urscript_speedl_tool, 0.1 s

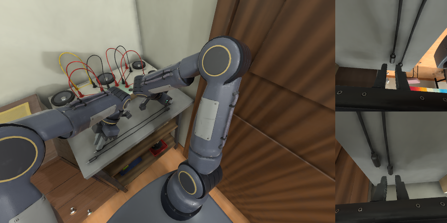R 8 510 497, 48 77 42, -66 0 75, 17. L -284 510 243, -48 77 -42, 66 0 -75, 17. Base. Camera 547, 0 77 63, 100 0 0

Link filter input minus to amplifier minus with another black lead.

speedl(in_tool([0.042, -0.011, 0.044, 0.00, 0.00, 0.00]), a=5) # right
rq_move(216) # right
speedl(in_tool([0.047, 0.008, 0.048, 0.00, 0.00, 0.00]), a=5) # left
rq_move(216) # left
set_base([0.000, 0.000, 0.00])
